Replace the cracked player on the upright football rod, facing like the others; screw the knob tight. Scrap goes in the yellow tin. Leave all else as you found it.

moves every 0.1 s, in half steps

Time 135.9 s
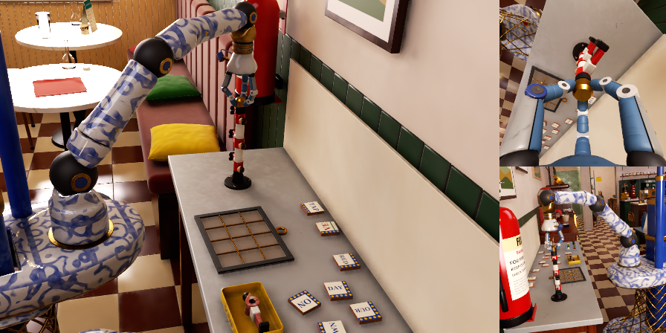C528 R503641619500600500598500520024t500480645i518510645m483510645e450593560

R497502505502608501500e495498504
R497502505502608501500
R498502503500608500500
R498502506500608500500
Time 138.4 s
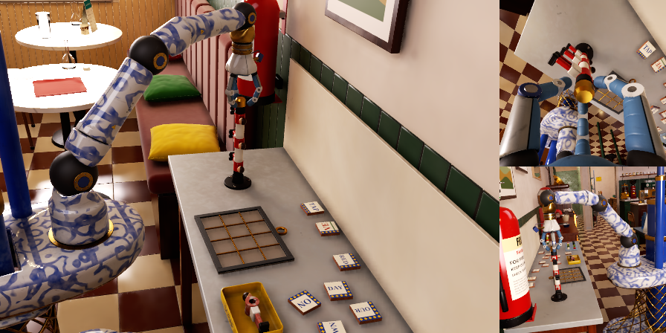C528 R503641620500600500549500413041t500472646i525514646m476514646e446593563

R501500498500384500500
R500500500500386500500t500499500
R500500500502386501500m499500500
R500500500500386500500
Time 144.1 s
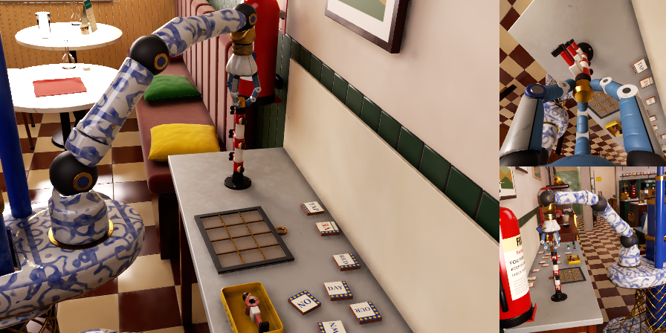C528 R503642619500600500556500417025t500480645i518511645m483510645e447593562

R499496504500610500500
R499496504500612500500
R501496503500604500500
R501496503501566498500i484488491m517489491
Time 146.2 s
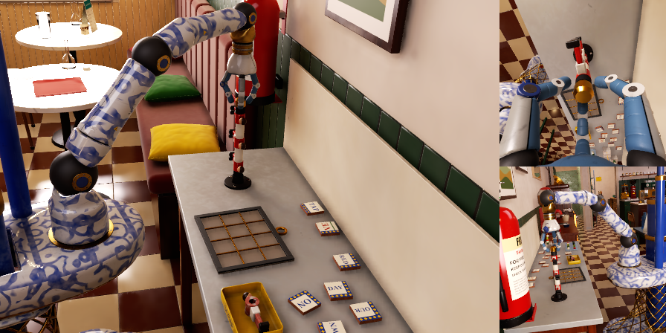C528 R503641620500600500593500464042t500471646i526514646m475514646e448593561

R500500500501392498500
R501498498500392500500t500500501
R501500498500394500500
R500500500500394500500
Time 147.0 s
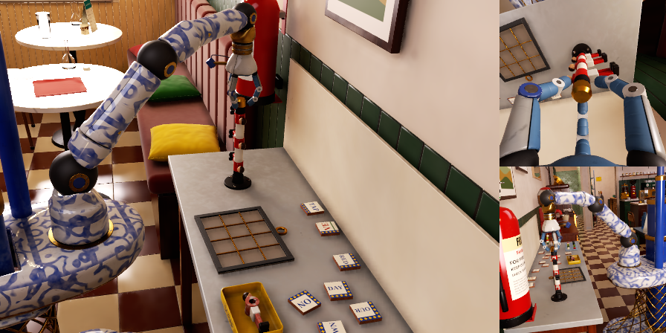C528 R503641620500600500538500593042t500471647i526514646m475514646e452594558

R501500498500394500500
R501498498501394498500
R500498500501394498500
R500500500500394500500
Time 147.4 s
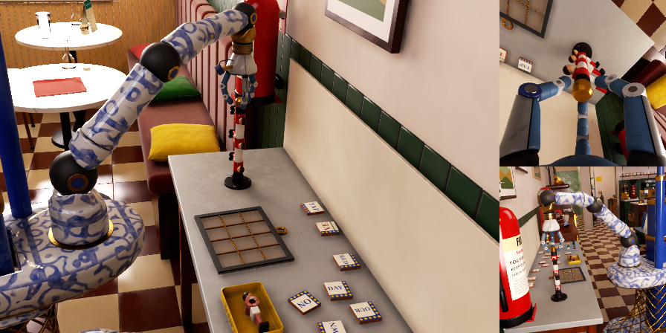C528 R503641620500600500463500593042t500471647i526514646m475514646e454595556

R500500500500392500500
R500500500500392500500
R498500499501394498500
R500500500501394498500
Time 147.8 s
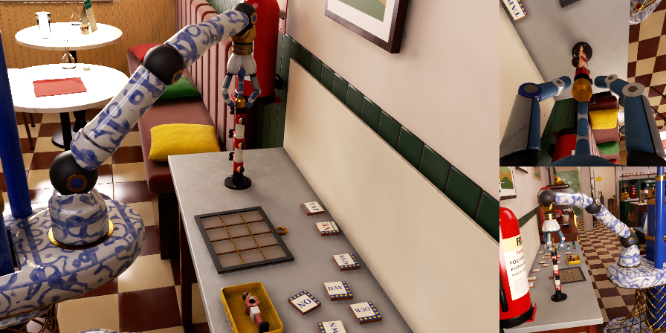C528 R503641620500600500409500541042t500471647i526514646m475514646e456596555

R501500498500394500500e517512493
R500500500500392500500
R500500500500392500500
R498500499501400498500
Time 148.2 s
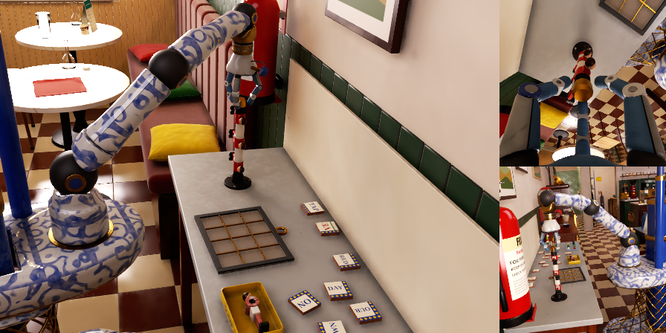C528 R503641620500600500406500465042t500471647i526514646m475514646e459598554

R500500500501436498500
R500500500500476500500
R500498500
hold
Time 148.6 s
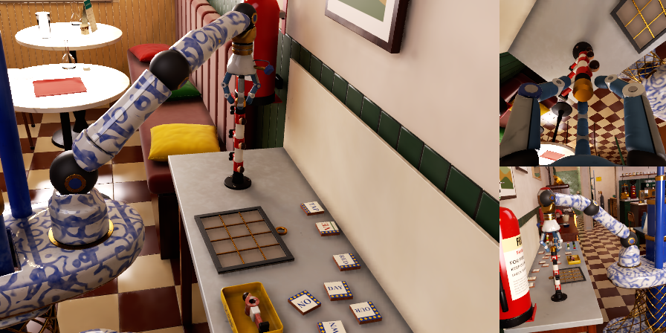C528 R503641620500600500415500448042t500471647i526514646m475514646e460599554

Rt500503500i498500501m502499500
R500500500t500506500i494497501m507496500
Ri491495500m506497500
R500500500500502500500t500506500i495497500
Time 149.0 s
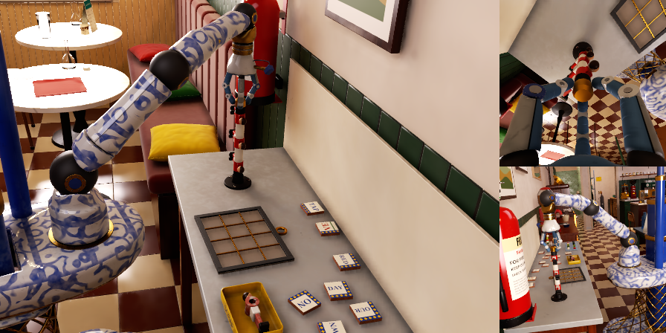C528 R503641620500600500414500448031t500476647i520512647m480512646e460599554

Rt500505500i495497500m504498500
R500500500500504500500t500504498i495497497m505497498
R500500500500510500500t500507496i489494494m509494495
R500500500500530500500t500510495i486492492m512493493
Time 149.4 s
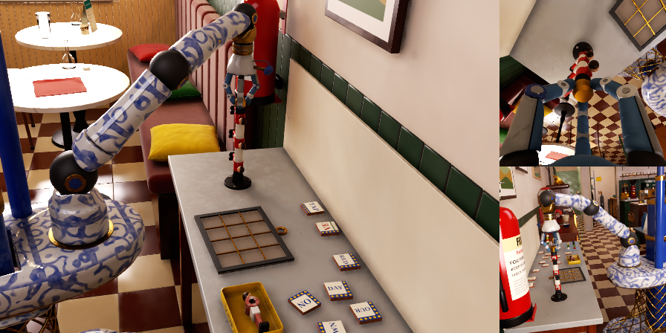C528 R503642620500600500411500454026t500479646i519511646m483510646e460599554

R500498500500556500500i486492493m512493494
R498498499500582500500
R498498499500600500500
R498498499500610500500t500511496i485492493m512493494
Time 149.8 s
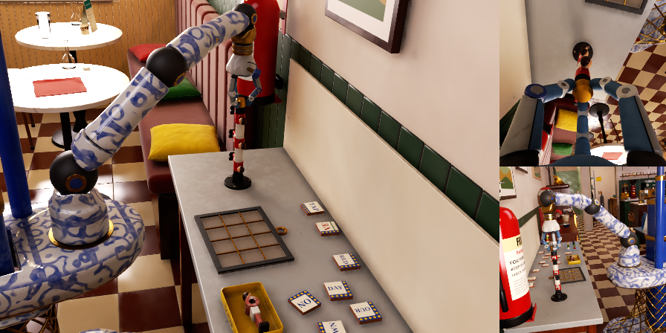C528 R503642620500600500401500513025t500479646i518510646m483510645e458597554

R500498500499612502500t500512495i484491492m515492493
R498498499499610502500t500514493i482490490m516491491
R498498499500610500500t500515493i481490489m518491490e492496504
R497496501500610500500
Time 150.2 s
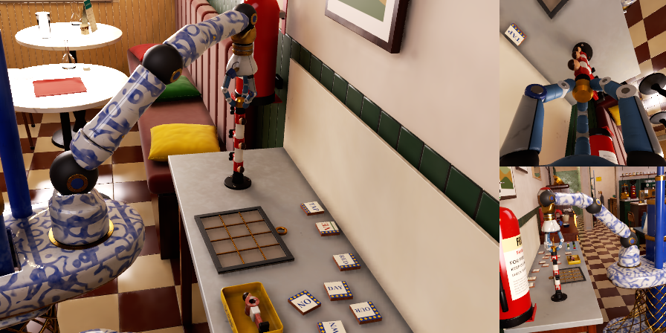C528 R503642620500600500440500580025t500479646i518510646m483509645e456596556

R497496501500610500500
R497496501500612500500
R497496501500612500500
R497496501501610503500
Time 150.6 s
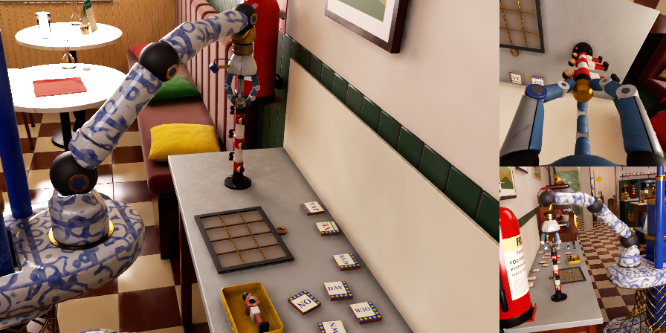C528 R503642620500600500516500599025t500479646i518510646m483509645e453595557

R497496501502610501500
R496496502500610500500
R496496502500610500500
R498496503500612500500
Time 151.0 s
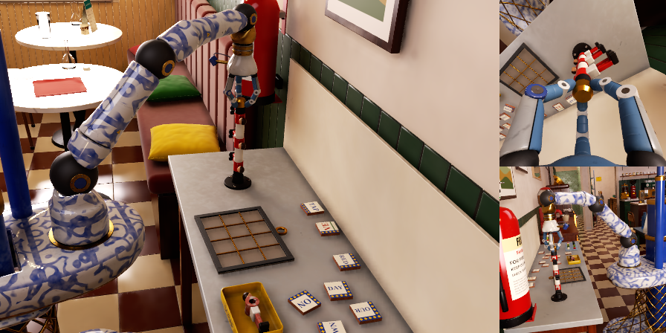C528 R503642619500600500582500558025t500479646i517510646m483509645e451594559

R498496503500612500500i482489489m518492490
R498496503502610501500
R498496503502610501500
R498496503500612500500e495496504
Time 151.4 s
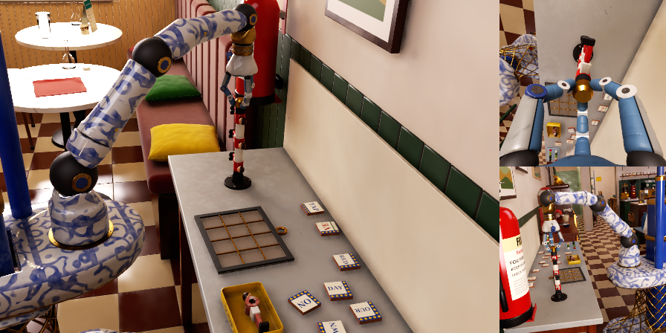C528 R503642619500600500598500482025t500480646i517511646m483510645e449593561

R498496503500612500500
R498496503500610500500
R498496503500610500500
R499496504501610498500i482487490m519492490
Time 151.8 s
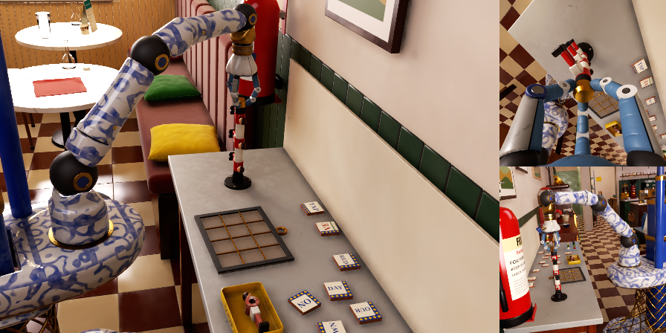C528 R503642619500600499555500417025t500480646i518511646m483510646e447593562

R501496503501612498500
R501496503500610500500
R501496503500604500500
R499496502500566500500
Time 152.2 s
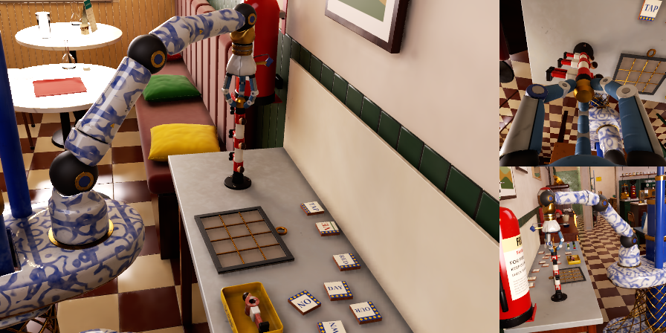C528 R503642620500600500484499401025t500480646i519511646m484511645e445592564

R500496500501526498500t500512494i480487488m518490490
hold
hold
Rt500510496i484491492m513493493
R500496500500496500500t500503499i494497498m505497498
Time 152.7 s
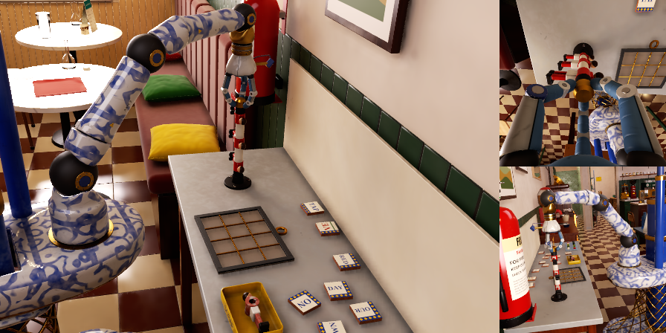C528 R503642620500600500479500402025t500480646i519510646m484511645e445592564

R502496501500486500500t500499500i501500500m500501500
R502498501502472501500t500499500i501500500m499501500
R500498500500446500500t500498500i502500500m499501500
R500500500500422500500t500497499i502500499m499501499
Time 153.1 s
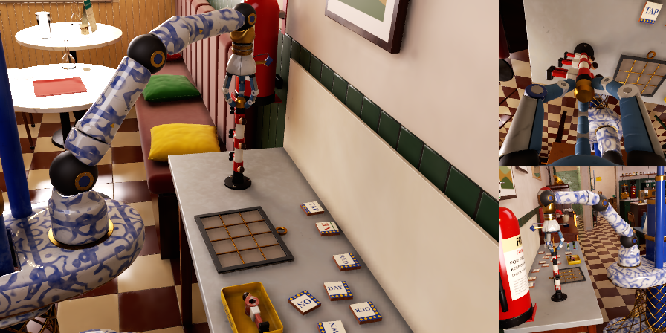C528 R503642620500600500500500400030t500479646i521512647m481512646e445592564

R500500500500404500500t500494500i505502499m496503499
R500500500500396500500t500494500i505503499m494503499
R501500498500394500500t500495501m494502501
R500500500500392500500i502501501m497501501
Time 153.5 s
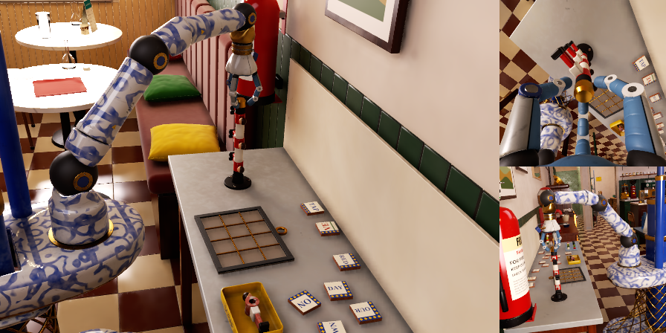C528 R503642620500600500566500425041t500472646i526514646m476515646e447593562

R501500498500392500500
R498500499500394500500
R500500500500394500500t500499500i499500500e514504487
R500500500500394500500
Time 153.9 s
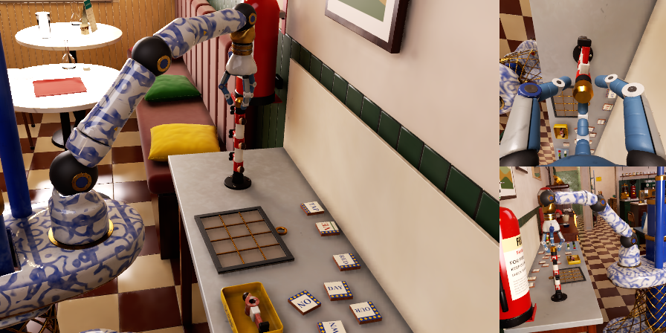C528 R503642620500600500600500492043t500471646i526515647m475515646e449593561

R501498498500392500500
R500498500501394498500
R500500500501394498500m499500500
R501500498500394500500
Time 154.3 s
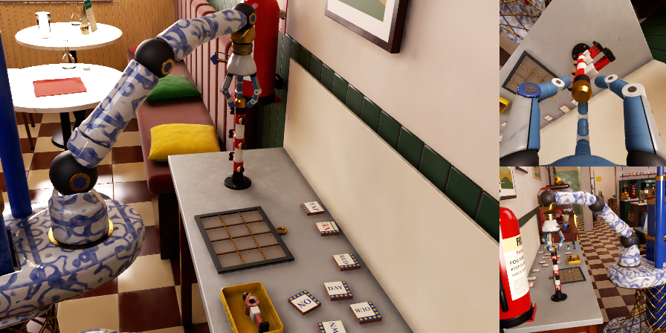C528 R503642620501600500577499564043t500470646i526515647m475515646e451593559

R500500500500392500500
R500500500500394500500
R498500499500394500500
R500500500500392500500
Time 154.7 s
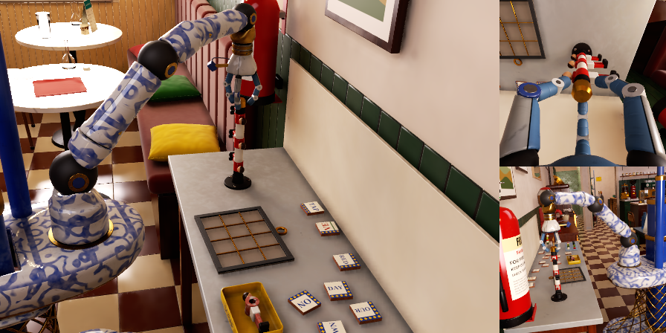C528 R503642620500600500510500599044t500470646i526515647m474515646e453594557

R500500500500392500500
R500498500500394500500e516510491
R498498499500394500500
R500500500501392498500
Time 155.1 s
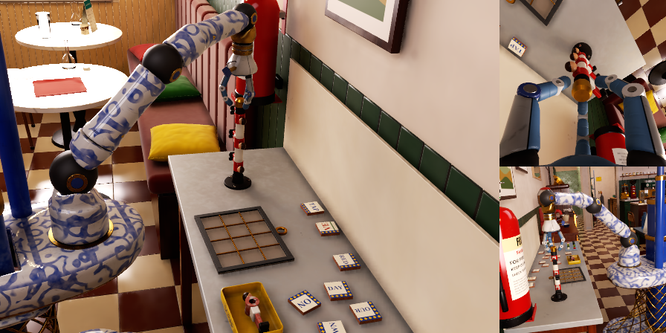C528 R503641620500600500438500578044t500470646i526515647m474515646e456596556

R499500502501392498500
R500500500500394500500
R501500498500394500500
R500500500500394500500
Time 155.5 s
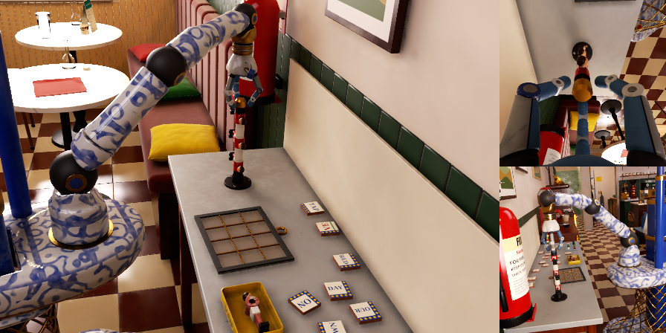C528 R503642620500600500401500513044t500470646i526515647m474515646e458597554

R498500499501394498500
R500500500501400498500
R500500500500434500500
hold
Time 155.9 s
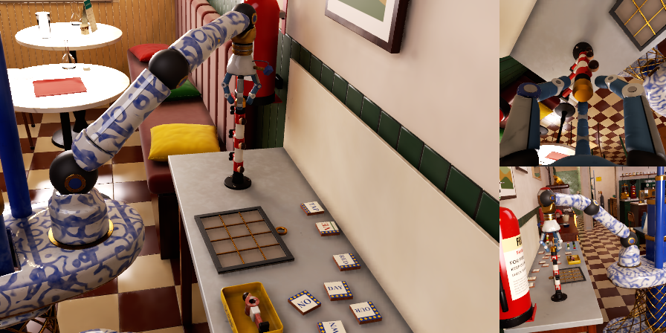C528 R503642620500600500414500449044t500470646i526515647m474515646e460598554

hold
hold
Rt500502500i497498500m502499500
Rt500508500i492495500m507496500
R500498500500502500500t500504500i498499499m502499500
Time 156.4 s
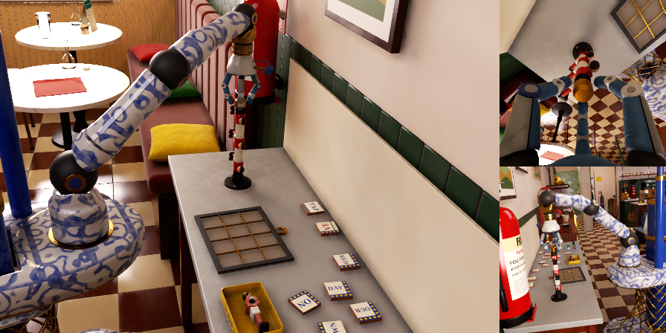C528 R503642620500600500414500448039t500473646i523513647m476514646e460598554

Rt500505498i493496497m507496497
R500500500500504500500t500501500i498499500m501499500
R498500499500510500500t500504501i497498501m503498501
R498500499500532500500t500502501i502501501
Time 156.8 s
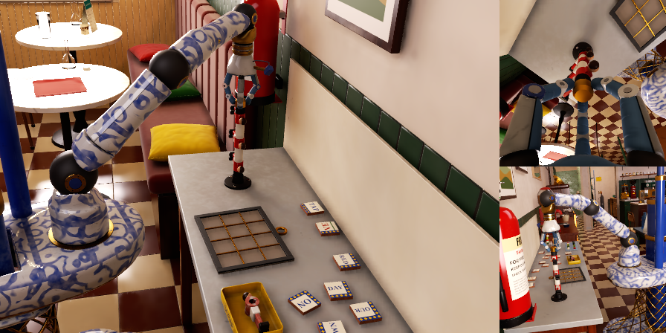C528 R503642620500600500413500452031t500477646i520511647m480512646e460598554

R500500500500556500500t500498500m503498500e498500499
R500500500500582500500t500505498i493497498m505497498
R500500500500600500500t500511495i485492493m512493493
R500498500500608500500t500517493i478488489m518489489
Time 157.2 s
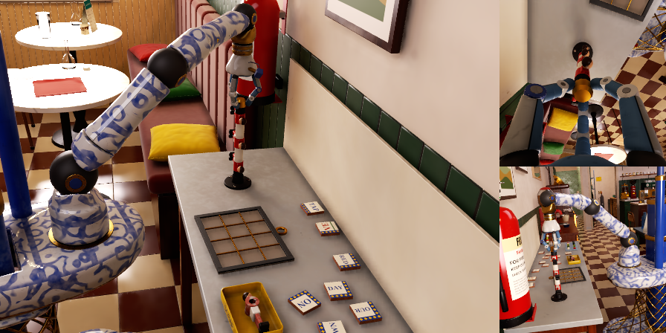C528 R503642620500600500400500504026t500478646i518510646m483511646e458597554

R500498500500610500500t500516493m518488489
R500498500500610500500m516489490
R500498500499610502500m516488490
R500498500499610502500
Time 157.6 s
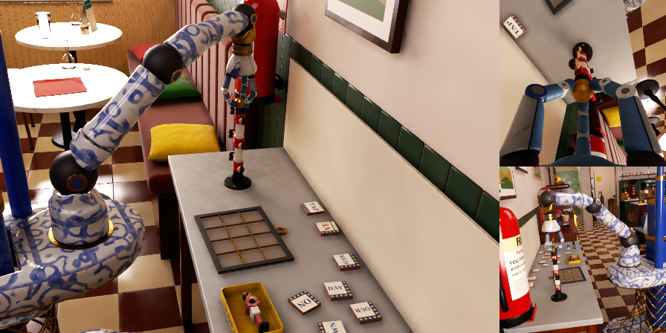C528 R503642620500600500433500574024t500479646i517510646m483511645e456596556

R500498500500610500500
R498498499500612500500
R498498499500612500500
R497498501500612500500
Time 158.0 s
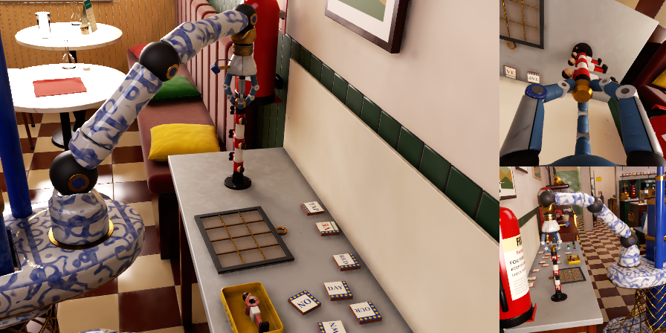C528 R503642620500600500506500600024t500479646i517511646m483510645e453594557

R497496501500612500500e493498503
R497496501502610501500
R497498501502610501500i484488490
R497498501500610500500
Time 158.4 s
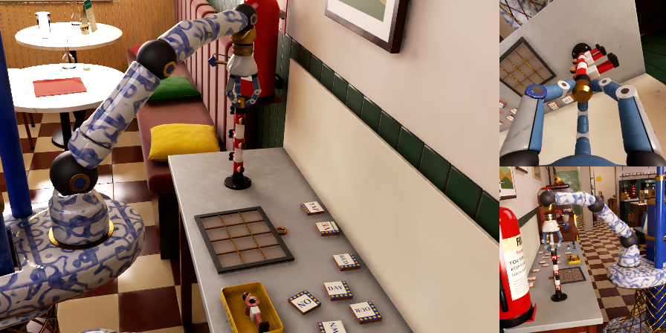C528 R503642620500600500576500565024t500479646i516511646m483510645e451594558

R497496501500610500500
R497496501500610500500
R497498501500610500500
R496498502500610500500
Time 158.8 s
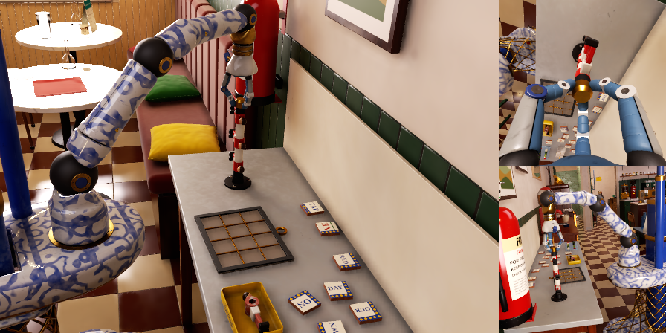C528 R503642619500600500600500492024t500479646i517511646m483511645e449593560

R496496502502612501500
R498496503502610501500
R498498503500610500500
R498498503500610500500
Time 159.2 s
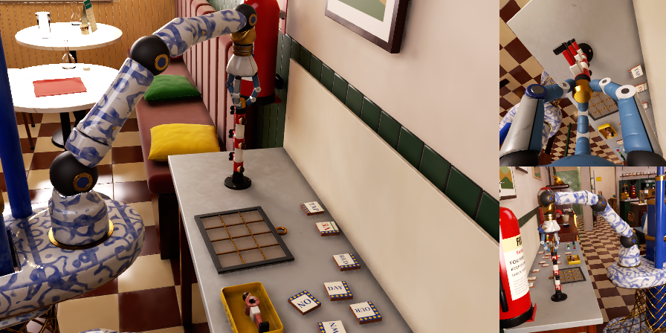C528 R503642619500600500563500423024t500480646i517511646m483511645e447593562

R498496503500610500500
R498496503500610500500
R498498503500604500500
R498496503500566500500
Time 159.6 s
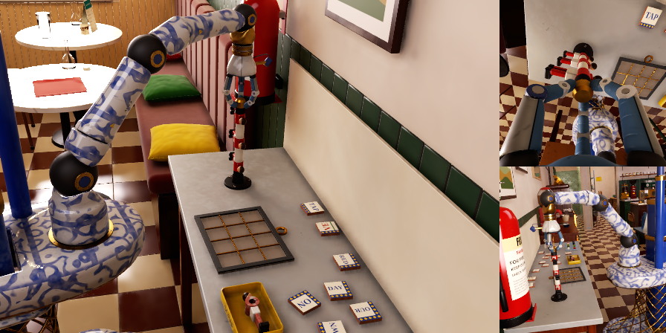C528 R503642619500600500491500400025t500480646i517511646m483511645e445592564

R498496503500526500500i483486489m516486490
hold
hold
Rt500511495i486490493m512490493
R498496503500494500500t500504499i495496498m504496498
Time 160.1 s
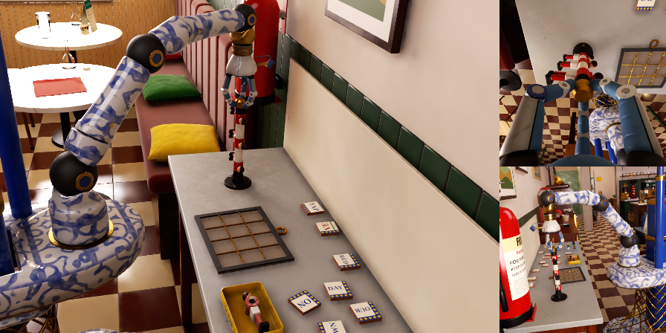C528 R503642619500600500479500402025t500480646i517511646m483511645e445592565

R498496503500484500500t500499500i501500500m499500500
R499498502500472500500t500499500i501500500m499501500
R499498502500446500500t500498499i501500499m499501499
R499500502500420500500t500497500i501499499m498501500
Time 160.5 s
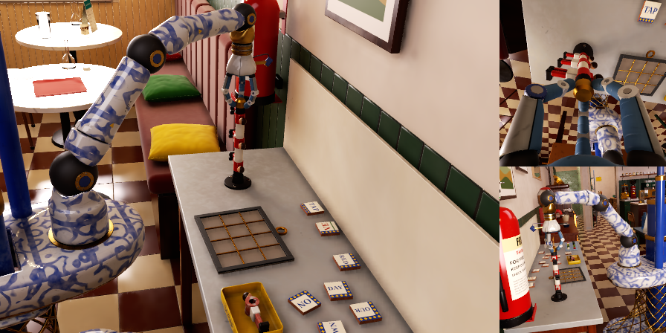C528 R503642620500600500499500400030t500478646i520514647m482512646e445592564

R500500500500402500500t500494500i505501499m495502500e514502487
R500500500500396500500t500494501i506501500m494502501
R501500498500394500500
R500500500500392500500t500497500i503501500
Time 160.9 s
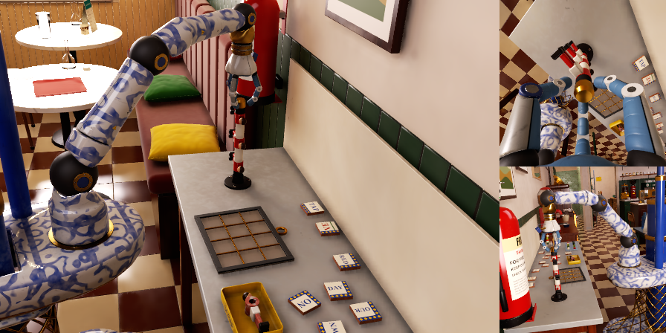C528 R503642620500600500566500425040t500472646i525514646m477514646e447593562

R501500498500394500500i501500500m498500500
R501500498500394500500t500499500
R500500500500392500500m499500500
R500500500500392500500
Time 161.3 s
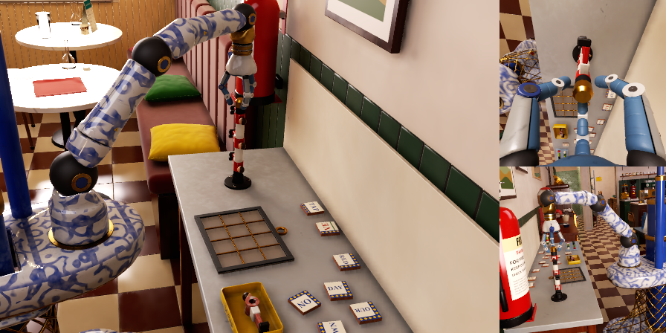C528 R503642620500600500600500493043t500470646i526515646m475514646e449593560

R500500500500394500500
R500500500500394500500
R500500500500392500500
R501498498500394500500
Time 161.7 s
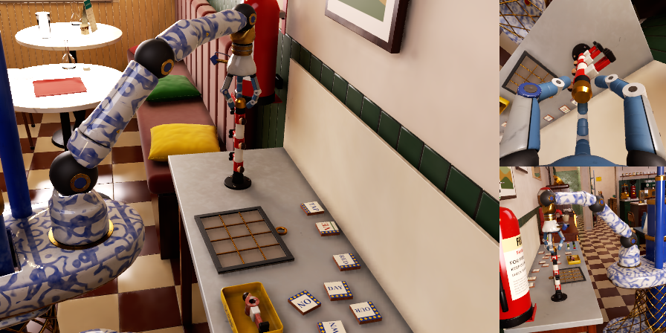C528 R503642620500600500576500564043t500470646i526514646m475514646e451594559

R501498498500394500500
R500500500500394500500e515506489
R500500500500394500500
R500500500500392500500
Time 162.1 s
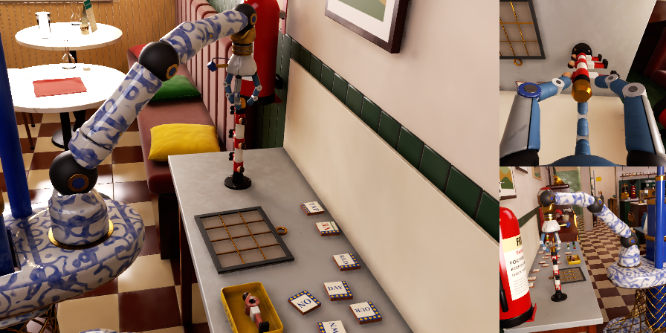C528 R503642620500600500510500599043t500470646i526514646m475514646e454595557

R498500499500392500500
R500500500500394500500
R500500500500394500500
R500500500501392498500
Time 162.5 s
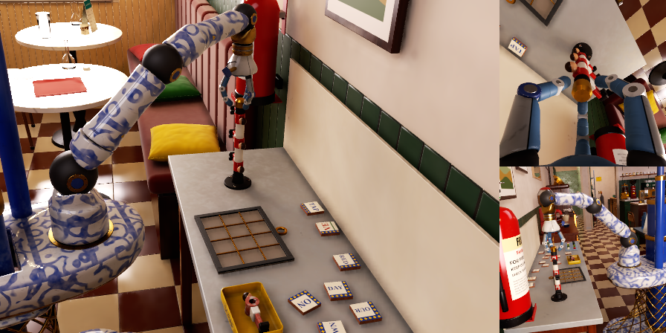C528 R503642620500600500438500578043t500471646i526514646m475514646e456596556

R500500500501392498500
R500498500500394500500
R500500500500394500500
R498500499500394500500e517510490
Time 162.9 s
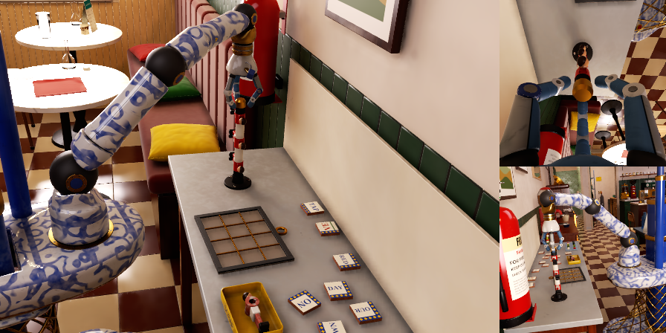C528 R503642620500600500401500513043t500471646i526514646m475514646e458597555

R498500499500392500500
R501500498500400500500
R500500500500436500500
R500498500500474500500
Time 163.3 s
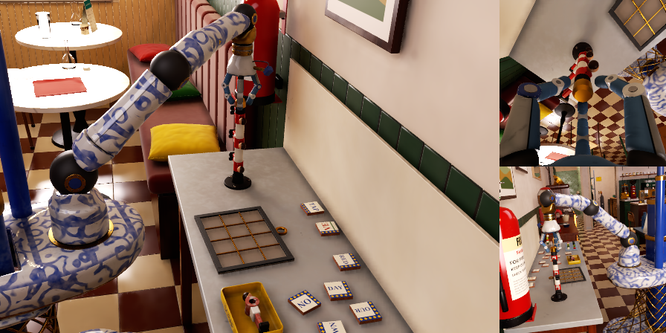C528 R503642620500600500414500450043t500471646i526514646m475514646e460599553

hold
R500500500
Rt500502500i498499500m502499500
Rt500508500i493497500m507496500
R500500500500502500500t500504500i498499500m502499500
